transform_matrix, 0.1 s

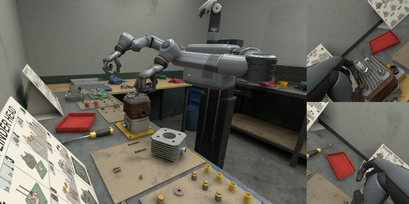R 529 -327 236, -1 0 -100, 100 -10 -1, 9, tips 17 28 107, 26 64 109, 6 43 74, -13 40 67. L 521 -8 190, 0 1 -100, -98 21 0, 6, tips 17 -30 108, 25 -62 109, 6 -44 75, -13 -40 66. Base. Camera 977 584 379, -62 -73 -29, -77 64 4
right matrix: 0.098 0.995 -0.005 0.529 0.995 -0.098 0.000 -0.327 0.000 -0.005 -1.000 0.236; gripper: 0.009; thumb: 0.017 0.028 0.107; index: 0.026 0.064 0.109; middle: 0.006 0.043 0.074; ring: -0.013 0.040 0.067
left matrix: -0.214 -0.977 0.001 0.521 -0.977 0.214 0.005 -0.008 -0.005 0.000 -1.000 0.190; gripper: 0.006; thumb: 0.017 -0.030 0.108; index: 0.025 -0.062 0.109; middle: 0.006 -0.044 0.075; ring: -0.013 -0.040 0.066
base: 0.000 0.000 0.000

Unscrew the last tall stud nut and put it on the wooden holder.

right matrix: 0.098 0.995 -0.005 0.529 0.995 -0.098 0.000 -0.327 -0.001 -0.005 -1.000 0.236; thumb: 0.018 0.027 0.107; ring: -0.013 0.040 0.066
left matrix: -0.213 -0.977 0.003 0.521 -0.977 0.213 0.006 -0.007 -0.006 -0.001 -1.000 0.185; thumb: 0.018 -0.030 0.107
